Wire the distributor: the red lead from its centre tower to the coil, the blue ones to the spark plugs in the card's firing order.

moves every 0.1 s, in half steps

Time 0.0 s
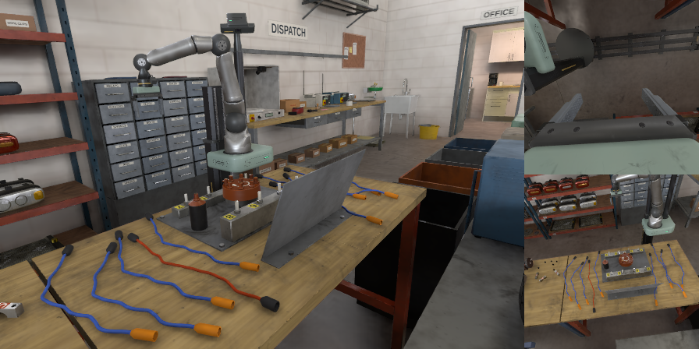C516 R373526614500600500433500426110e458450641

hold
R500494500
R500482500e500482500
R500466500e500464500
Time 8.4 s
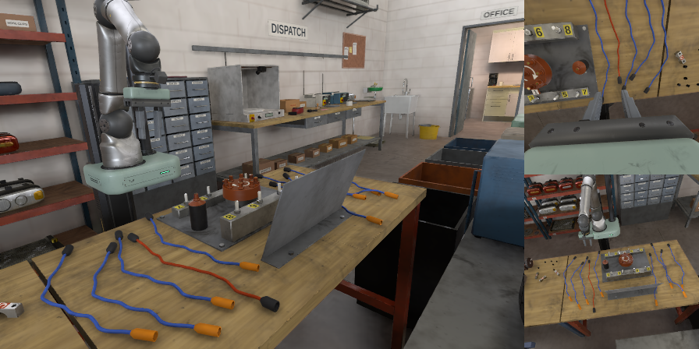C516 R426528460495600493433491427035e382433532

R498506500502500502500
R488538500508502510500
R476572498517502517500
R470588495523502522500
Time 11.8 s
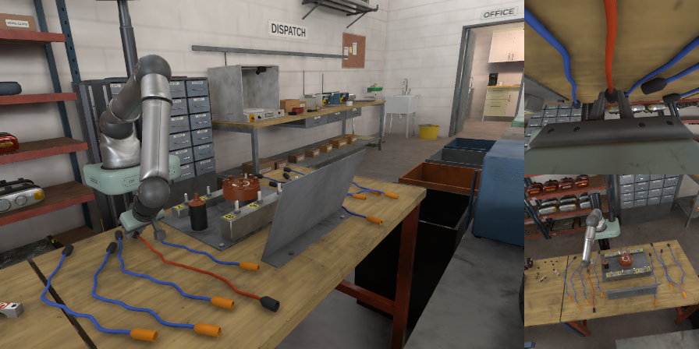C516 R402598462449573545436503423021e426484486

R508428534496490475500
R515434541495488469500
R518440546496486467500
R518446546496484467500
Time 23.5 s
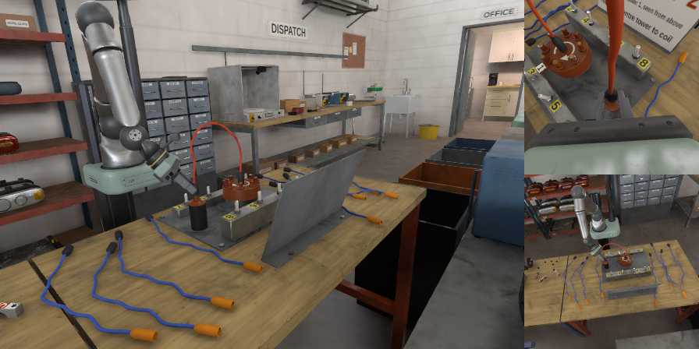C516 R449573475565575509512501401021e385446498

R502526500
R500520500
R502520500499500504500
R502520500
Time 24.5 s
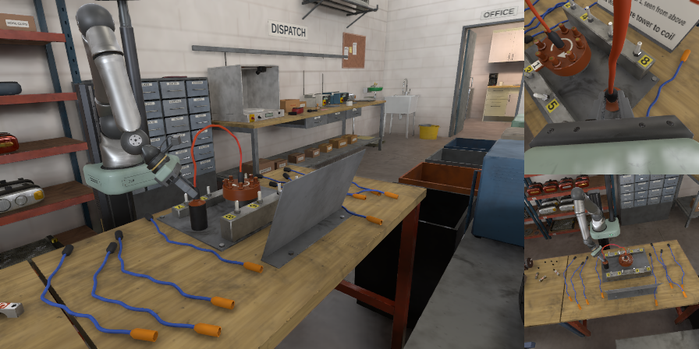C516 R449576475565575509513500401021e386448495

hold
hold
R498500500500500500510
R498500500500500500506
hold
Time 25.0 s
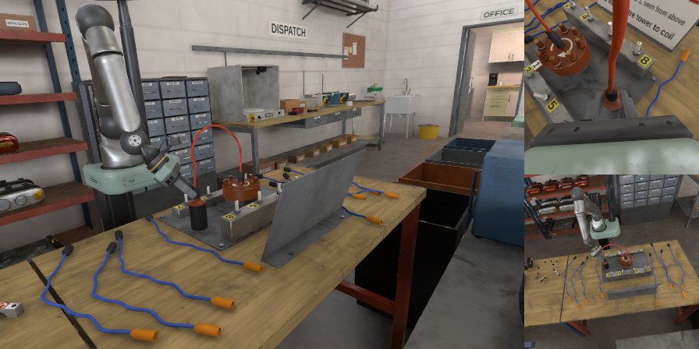C516 R449576475565575509512500401027e386448495

hold
R490486498
R470460495
R457454501505504507500
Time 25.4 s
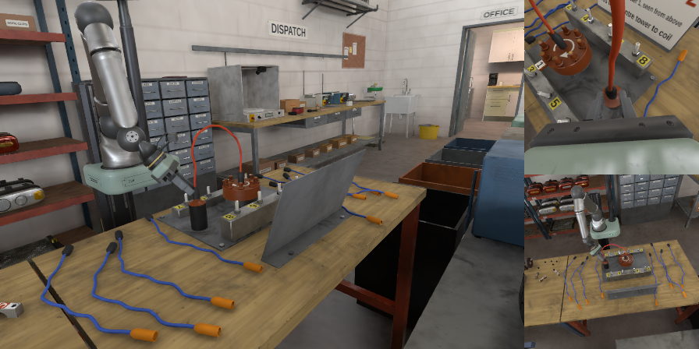C516 R446571475565575509513500401027e383445499

R456468509511510518500
R463484512512516524508
R467496515513518529500
R471504517513518529500
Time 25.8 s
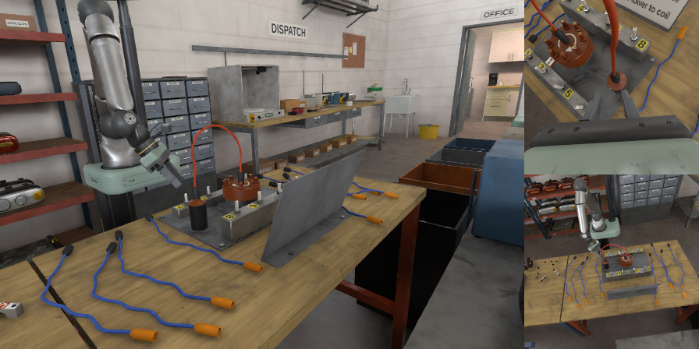C516 R437567477553585509501510401035e381439510

R473506516513518531500
R471506515513518531500
R471506513511520528500
R473508514511520528500
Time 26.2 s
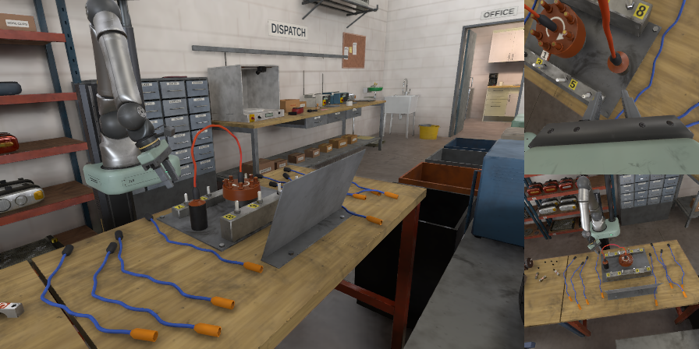C516 R430568480534593511483518403035e384437516

R473508516511518530500
R471510515511518530500
R469512513511518530500
R469514513513518531500
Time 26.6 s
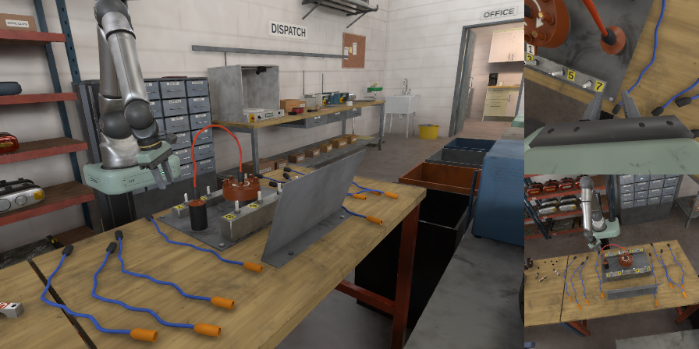C516 R424570484514598516466520408035e390438518

R469516515511518530500
R469522515511518530500
R469526517511518530500
R467532517511520530500
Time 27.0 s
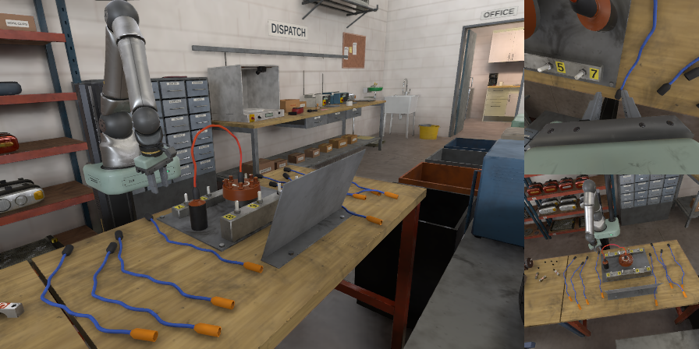C516 R417575487494597524449518416035e398442516

R466536519511520530500
R468540519511518528500
R469540517513518529500
R469538515513518529500
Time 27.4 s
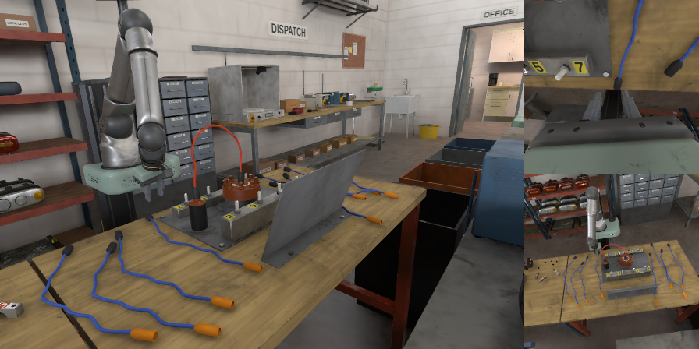C516 R410583491477591535433512426035e410450510

R471538515511518528500
R473540516512518526500
R475546516512518526500
R480538513509512520500
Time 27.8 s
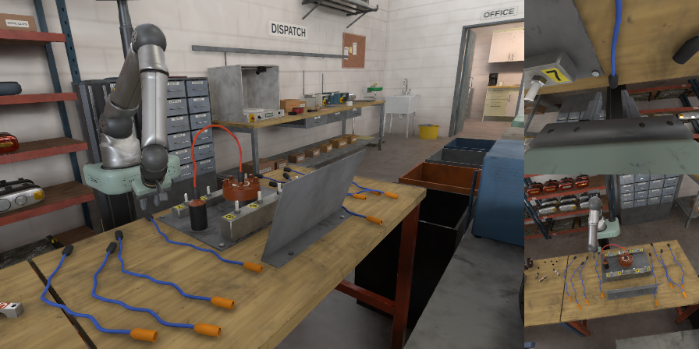C516 R403593494464580547422502437035e421463503

hold
R498502502
hold
hold
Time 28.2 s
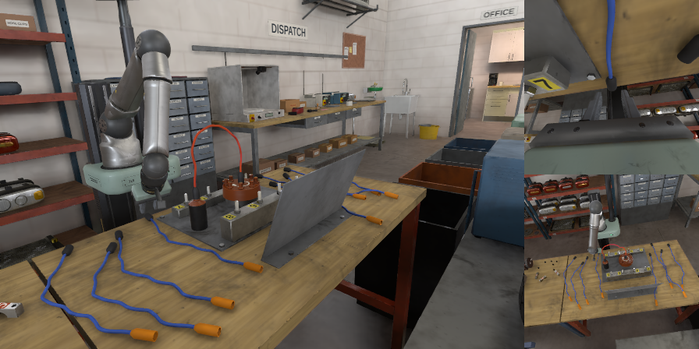C516 R402595495462578549421501439035e423465501

R497518506
R492534511
R490540510
R490536508498500500500
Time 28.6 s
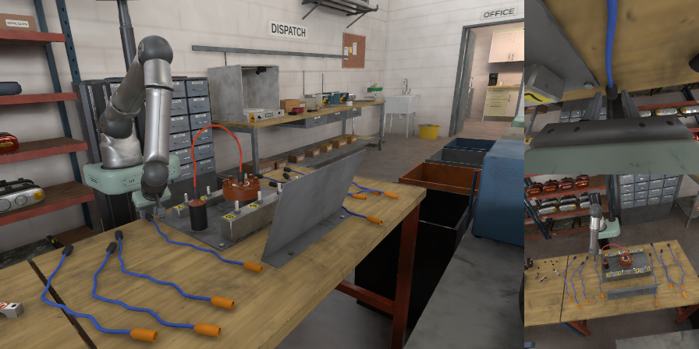C516 R400602497462579549421501439035e425470499

R495522505
hold
hold
R500500500500500500465
hold
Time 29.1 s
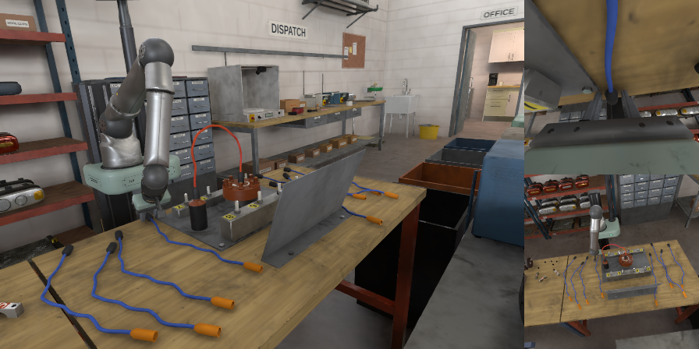C516 R400604498462579549421500439035e426472497

hold
hold
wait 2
R503466494498500502500
R506432487495500503500e484448544
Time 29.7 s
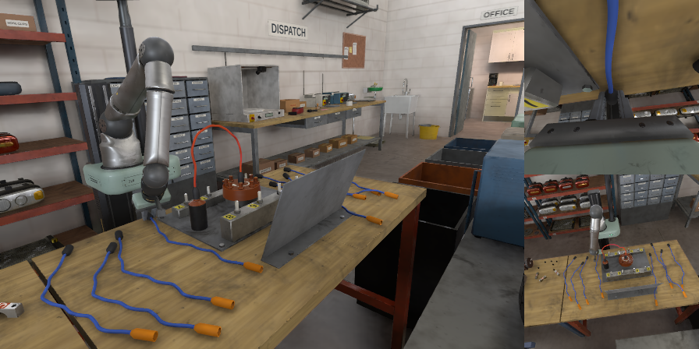C516 R400601497462579548421499439021e425469499

R512414480493500505500e480442555
R517408471492502509500
R523406463490502512500
R525406460488502512500
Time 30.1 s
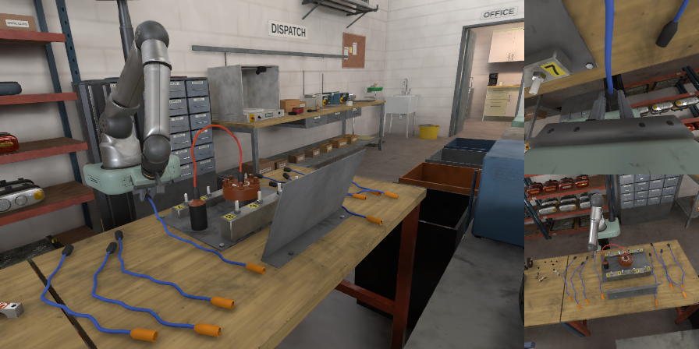C516 R404581491458580543421491440021e420456511

R530410458486502512500
R532412457484502511500
R536412457483504513500
R540414456481504513500
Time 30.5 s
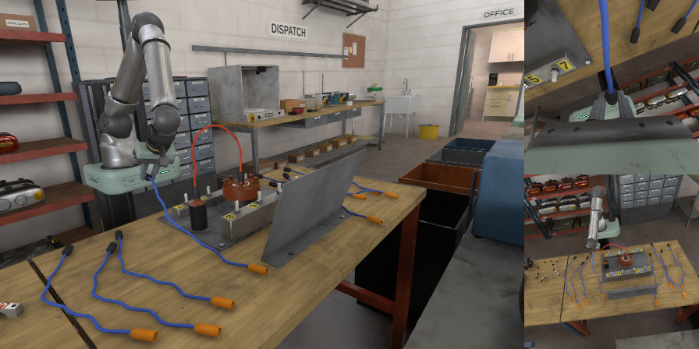C516 R411561482452580535421477444021e415449520

R546418455480506511500
R552420456478506510500
R558426457476508510500
R568434459472510509500e523510518
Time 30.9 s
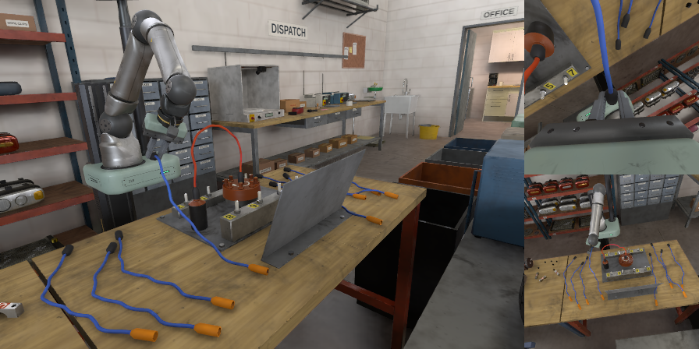C516 R422543472447582524420462453021e414447525

R578442463470512507500e531518518
R584450470469514505500
R587462477467516502500
R592474486467516500500
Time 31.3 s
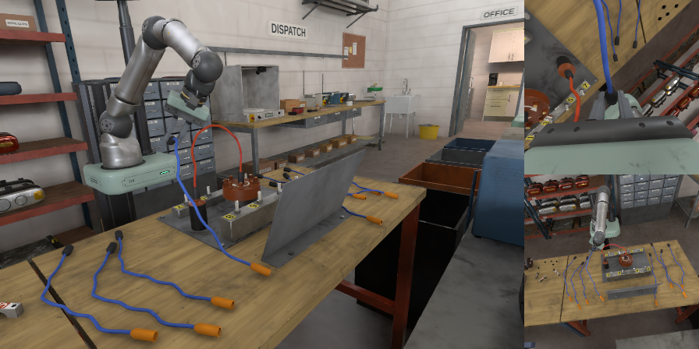C516 R441531466446583510418450472021e422452528

R594484494469516501500
R595492502470518499500
R595498512470518495500
R596504521470520495500
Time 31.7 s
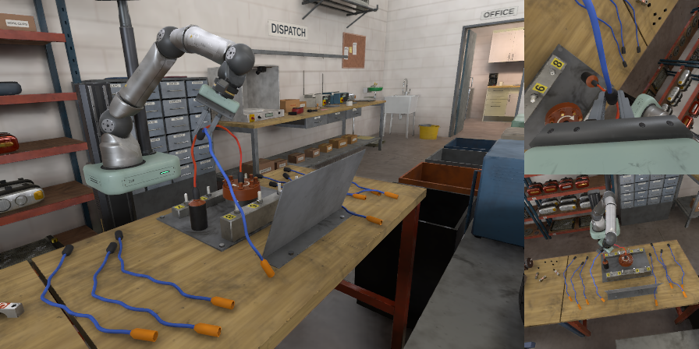C516 R462529466447585498415447496021e431460531

R596508531470520495500
R595512539473520493500
R589514546475522494500
R587518550475522494500
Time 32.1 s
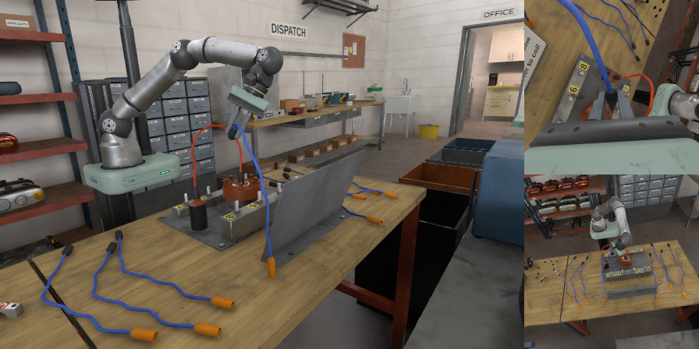C516 R483531475450586488414453521021e441470536

R580522552475522494500
R573526557475522494500
R561530555472524495500
R549534555472524497500
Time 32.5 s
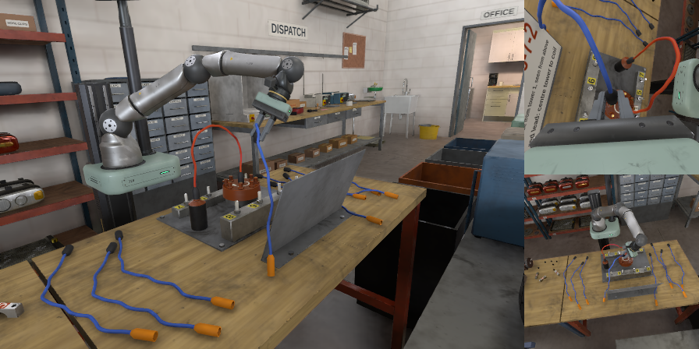C516 R500537487450584479419463545021e449482541

R530538548472522497500
R513542541470520499500
R493544531469518501500e505522562
R474548522469516501500e502514569
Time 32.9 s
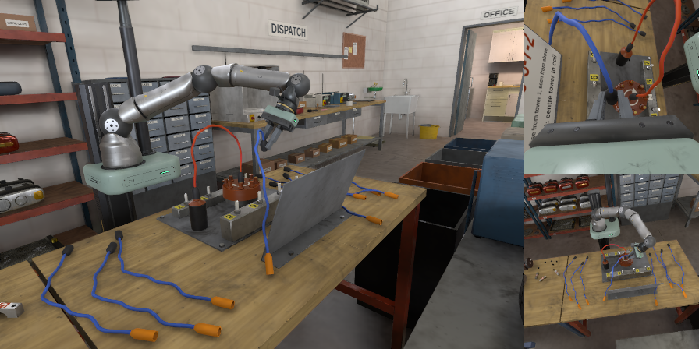C516 R503546496447579469427476564021e452490551

R457552515467516502500
R444556507467514504500
R435560501469512505500
R432562496471512505500
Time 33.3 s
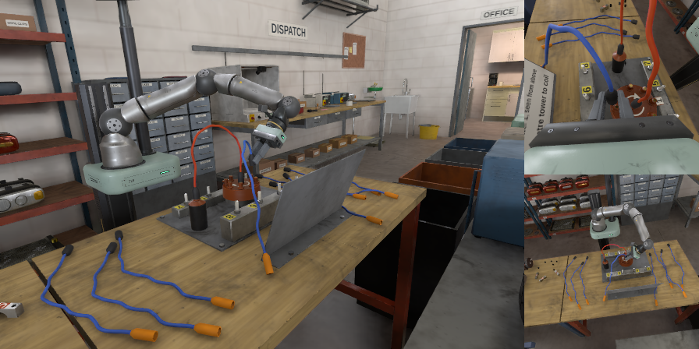C516 R491559498441568457436492576021e451492567

R446558495479508504500
R464550496487504502500
R482528499494502501500
R496508499
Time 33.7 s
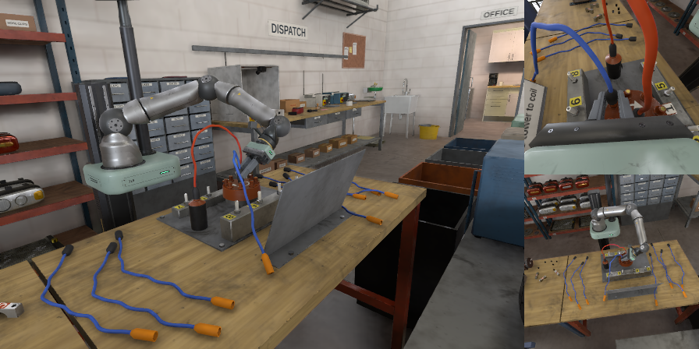C516 R482569497437562452439500579021e451497573

hold
R500500500
hold
hold
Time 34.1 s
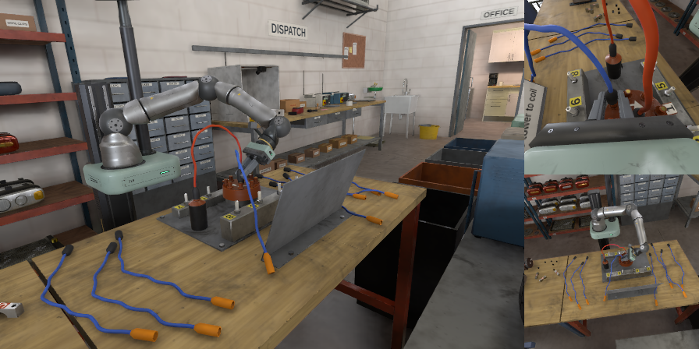C516 R482569497437562452439500579021e451498573

hold
hold
hold
R500510502500498502500
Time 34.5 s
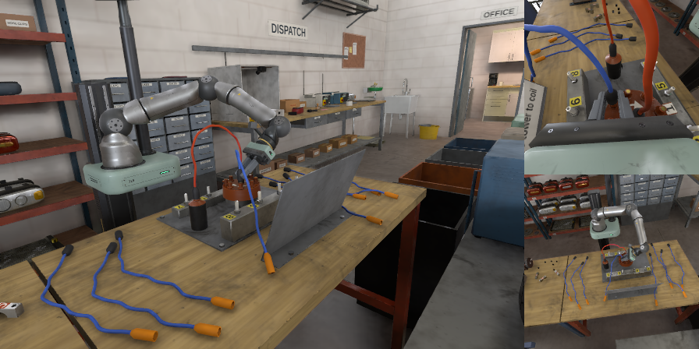C516 R482569497437562452439500579021e451498573

R499520504502498502500
R500526502
R500528500
R498528500500500498500
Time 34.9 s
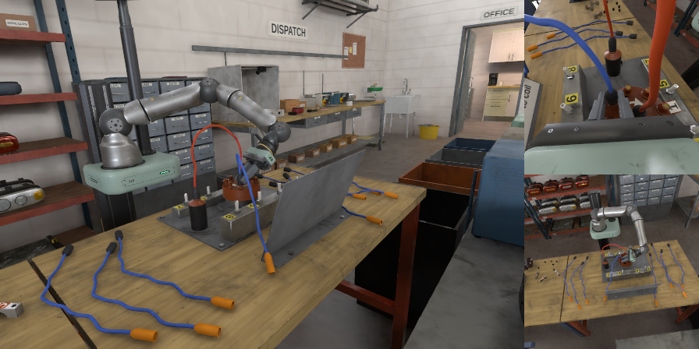C516 R482574498437561452438498579021e452501573

R498528498503500496500
R496522497
hold
hold
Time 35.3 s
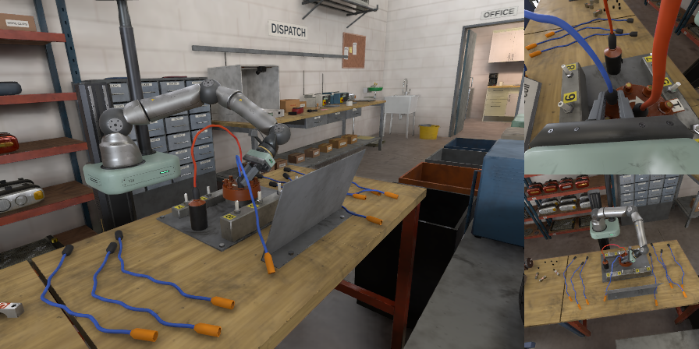C516 R482576498438562452438499579021e452501573

R500508500502500498500
R500500500500500500500
R500498500
hold
hold
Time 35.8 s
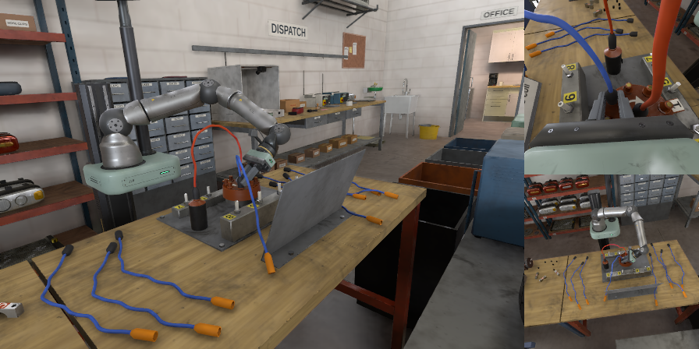C516 R482576498438562452438499579021e452501573

R500498500500500502510
R500498500500500502506
hold
hold
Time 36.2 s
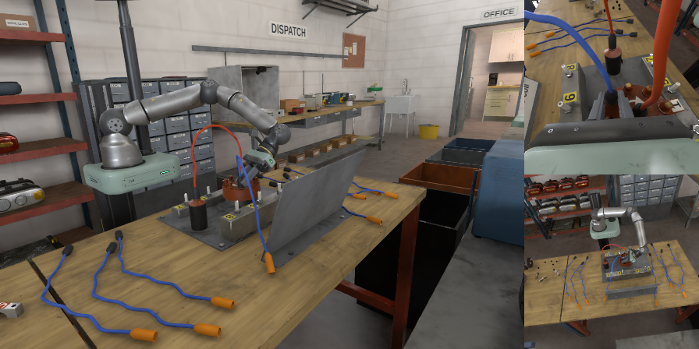C516 R482576498437561452438498579025e452501573

hold
hold
R513488508
R530468524
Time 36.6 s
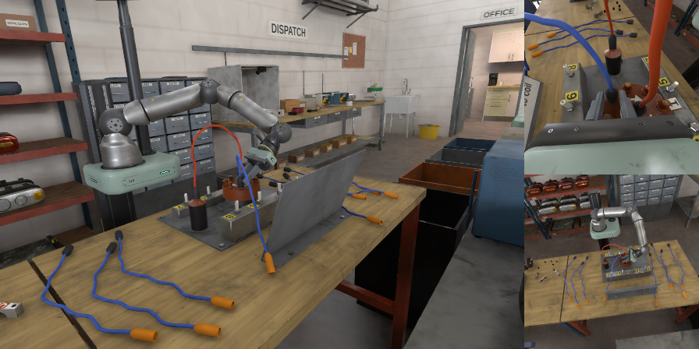C516 R484573499437561452438499579027e452501573

R541446532502498498508
R545428532507498497500
R538414525511496496500
R528404515517492495500
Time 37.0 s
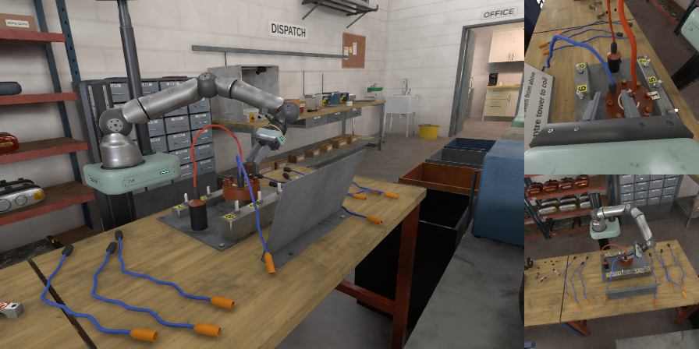C516 R493556505440566454436495577035e450495571

R511400504524490492500
R497402491528488491500
R485404481530486493500e462420475
R474408475530486493500
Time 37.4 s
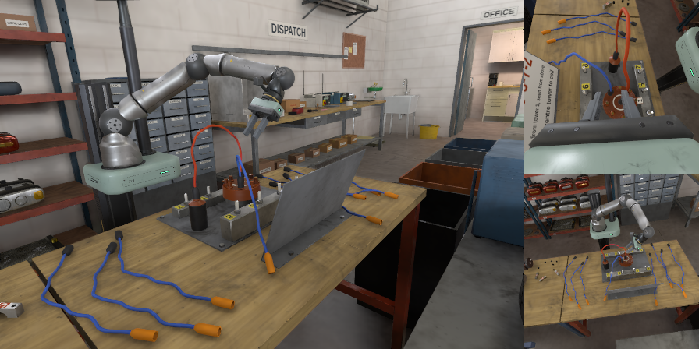C516 R492534503449578464428484567035e443477566

R463416469532486493500
R448426461531484495500
R437440455531484497500
R427454455531484499500
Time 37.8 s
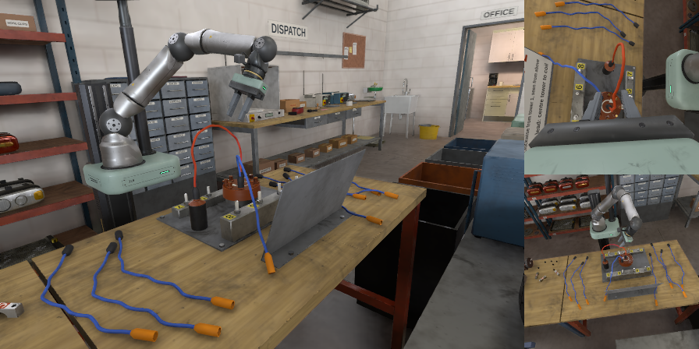C516 R479519494456587479420472552035e432460557

R419470451531484499500
R413484450531484499500
R413498452531484497500
R412512456531484497500
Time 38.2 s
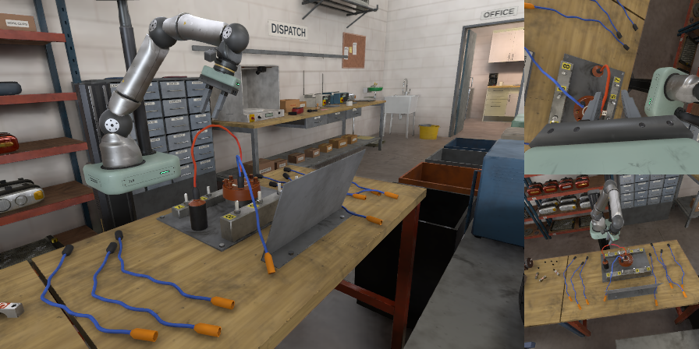C516 R460517483459591495413463534035e420448547

R412524458531484495500
R413536463532482493500
R417548465530482493500e478490466
R420556468528482493500
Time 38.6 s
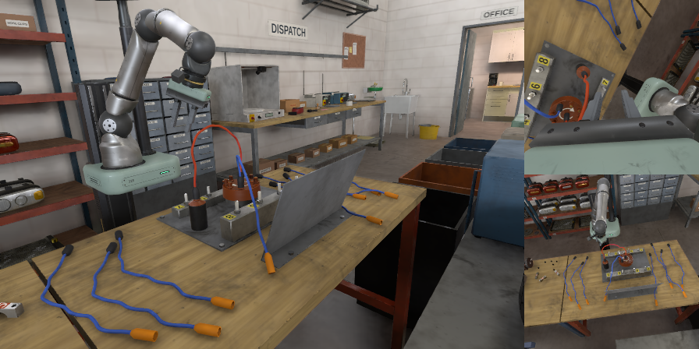C516 R441526475463592511408462512035e412444538

R426562473528482493500
R427568475528482493500
R431574478526482492500
R434576480526482492500
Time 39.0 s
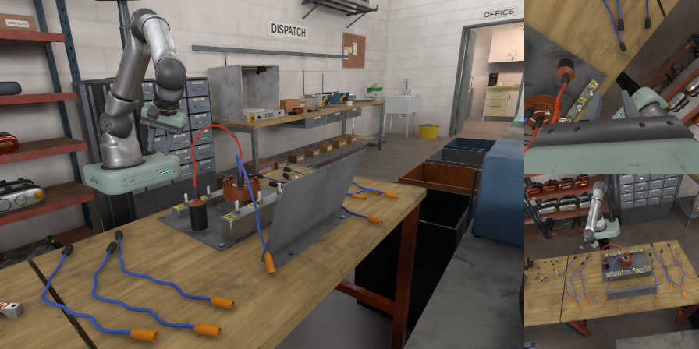C516 R425542470466590526406467491035e412445528

R436576481526482492500
R440580482524482490500
R440582483522482490500
R440582485522484490500
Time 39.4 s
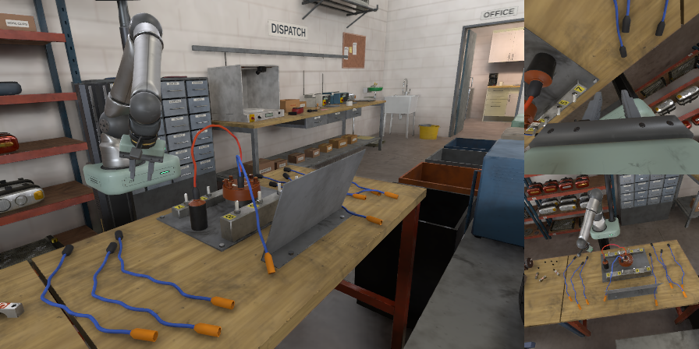C516 R411560466468587538406477473035e415451515

R442582486522484490500
R444584486522484490500e513552427
R445586488520486489500e509558424
R447586491520486489500e501560423
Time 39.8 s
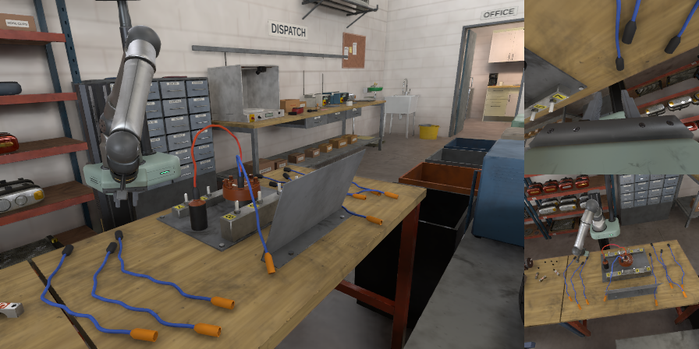C516 R398579463470582549409490460035e417463498

R450586495518488489500e497560426
R455584500514490490500e495560434
R469564503509492493500
R487528502
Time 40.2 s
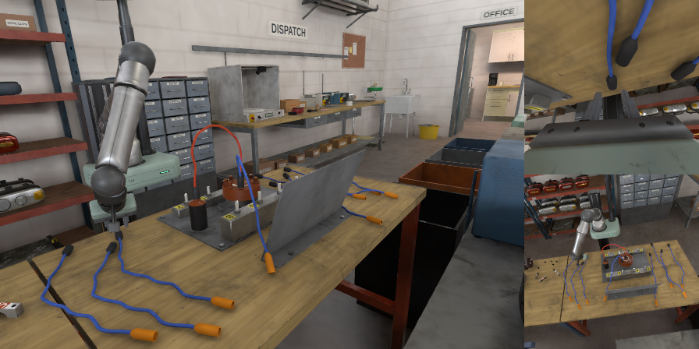C516 R390595463471578555412500453035e416475484

R498504500
hold
hold
hold
R497518506
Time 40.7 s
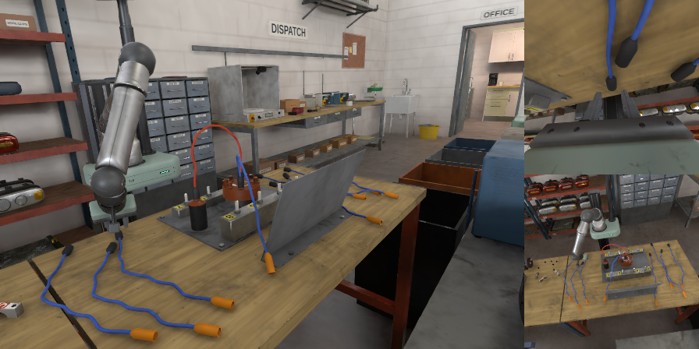C516 R390595463471578555412500453035e416476483

R494534511
R494540511
R494536511
R495522507
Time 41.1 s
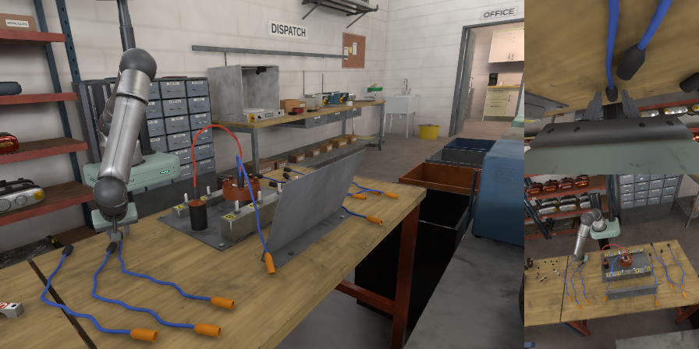C516 R388603465471578555412500453035e417481480

hold
hold
R500500500500500500465
R500500500
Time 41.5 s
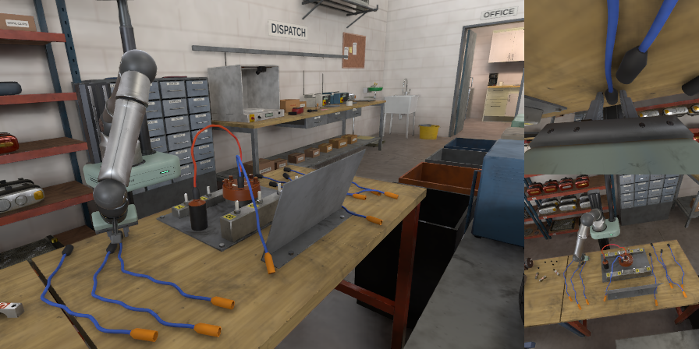C516 R388604466471578555412500453021e417481480

hold
hold
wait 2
R504464499498500500500
R513428498496502499500
